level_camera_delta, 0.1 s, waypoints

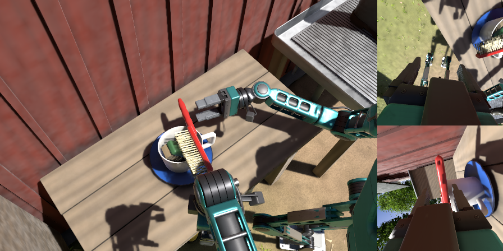R 39 918 562, -94 0 -34, 3 100 -6, 58. L 47 779 190, 0 100 0, 11 0 99, 94. Camera 1050, 0 87 48, 100 0 0

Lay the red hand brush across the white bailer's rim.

R537449512499499500536 L500499500
